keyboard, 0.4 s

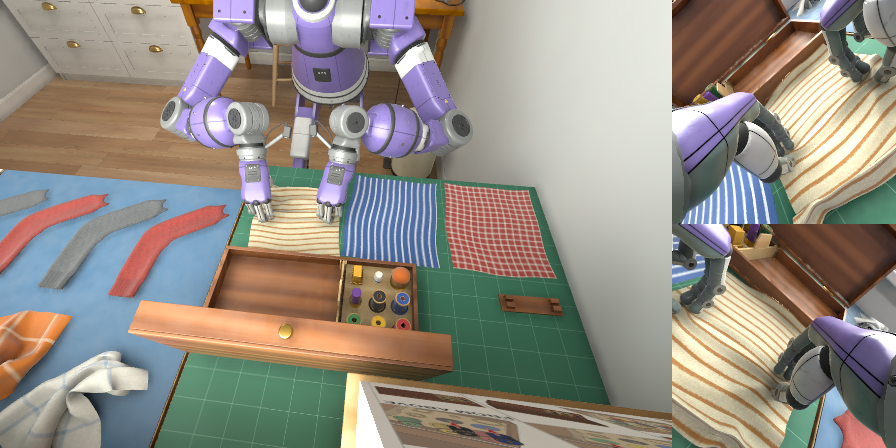R -169 605 476, 0 100 -1, 7 -1 -100, 12, tips 15 31 123, 23 58 124, 6 58 123, -10 40 62. L -18 606 472, 0 100 -2, 28 2 96, 6, tips 16 -37 122, 23 -58 124, 6 -58 123, -10 -40 61. Base. Camera 1379, 0 81 59, 100 0 0

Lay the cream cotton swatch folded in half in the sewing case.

R> x5 thumb 1 -2 2 middle 0 0 1 ring 0 1 -2 L> z5 thumb 0 4 1 middle 0 -1 1 ring 0 -1 -3
